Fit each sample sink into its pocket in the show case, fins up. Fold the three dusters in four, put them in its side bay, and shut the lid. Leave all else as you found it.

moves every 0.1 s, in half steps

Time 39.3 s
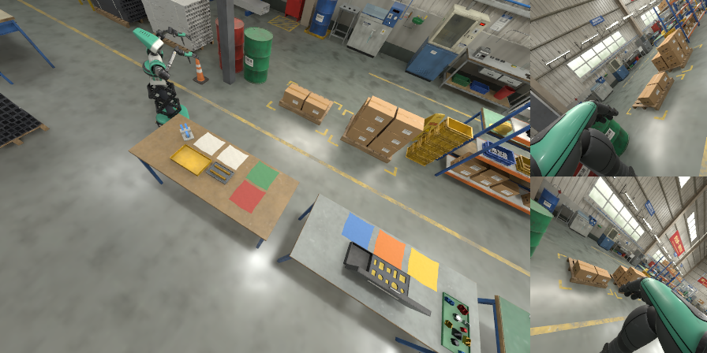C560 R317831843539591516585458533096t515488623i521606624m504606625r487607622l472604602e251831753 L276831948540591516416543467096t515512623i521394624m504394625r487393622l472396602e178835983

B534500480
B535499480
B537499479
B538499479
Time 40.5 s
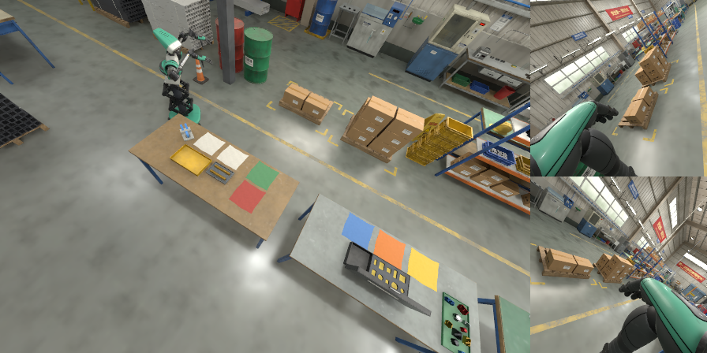C560 R360831829541591507589458515096t515488623i521606624m504606625r487607622l472604602e277831754 L342831940542591507411542485096t515512623i521394624m504394625r487393622l472396602e252835994

B544499475
B545499474
B545499474
B546499474
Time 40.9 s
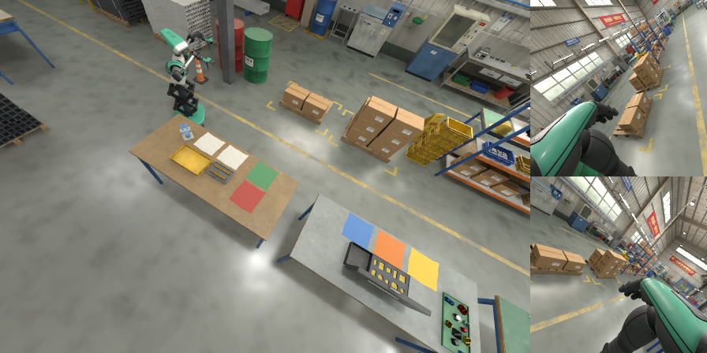C560 R376831822542591504590458508096t515488623i521606624m504606625r487607622l472604602e287831753 L366831934542591504410542492096t515512623i521394624m504394625r487393622l472396602e281835994

B546499474
B546499473
B546499473
B546499474
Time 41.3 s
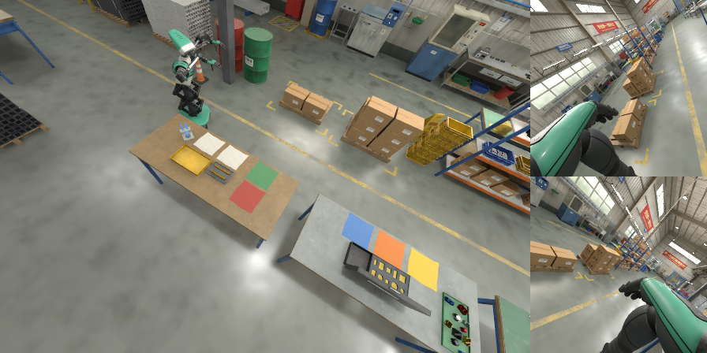C560 R392831812542591501591458501096t515488623i521606624m504606625r487607622l472604602e298831751 L390831925542591501409542499096t515512623i521394624m504394625r487393622l472396602e311835992

B546499474
B546499474
B546499473
B546499473
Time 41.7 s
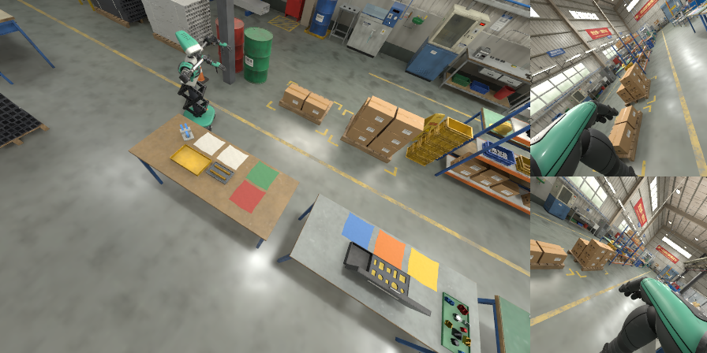C560 R406831802542591497590458494096t515488623i521606624m504606625r487607622l472604602e308831749 L414831914542591497410542506096t515512623i521394624m504394625r487393622l472396602e340835988

B546499474
B546499474
B545499474
B544499475
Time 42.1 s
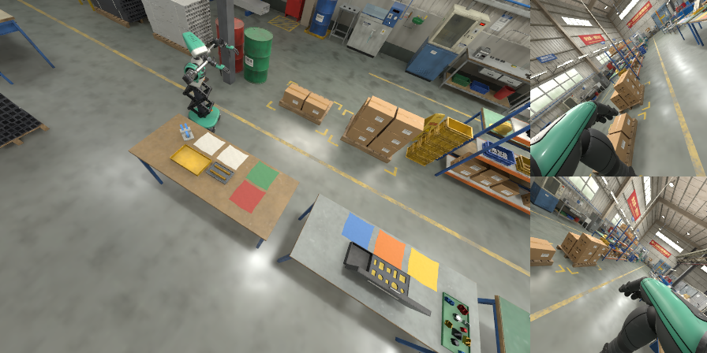C560 R420831791542591494590458486096t515488623i521606624m504606625r487607622l472604602e318831745 L437831902542591494410542514096t515512623i521394624m504394625r487393622l472396602e369835981

B544499475
B544499475
B543499475
B542499476
